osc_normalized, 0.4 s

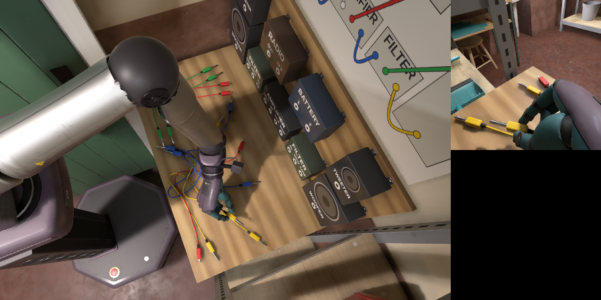R 468 -180 47, 34 -55 -76, -86 -52 0, 2, tips 16 34 125, 16 57 126, 6 45 63, -10 43 56, -22 42 51. Base. Camera 404 -233 892, 15 27 -95, 92 -38 4

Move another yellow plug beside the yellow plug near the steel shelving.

[0.159, 0.009, -0.141, -0.003, -0.001, 0.279, 1.00, 0.006, 0.024, -0.012, 0.000, -0.018, -0.010, 0.000, 0.000, 0.000, 0.000, 0.000, 0.000, 0.000, 0.000, 0.000, 0.000, 0.000, 0.000]
